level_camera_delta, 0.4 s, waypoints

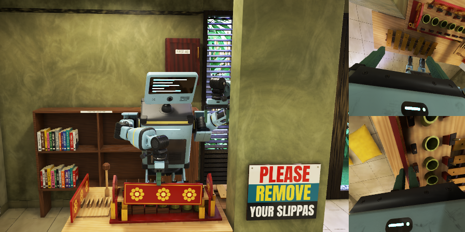R -76 586 1458, -3 100 1, -7 -2 100, 11. L 239 305 1678, 0 100 0, -100 0 -7, 110. Base. Camera 1538, 0 17 99, 100 -1 0

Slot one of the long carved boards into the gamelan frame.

R500513502501500500490 L500500500
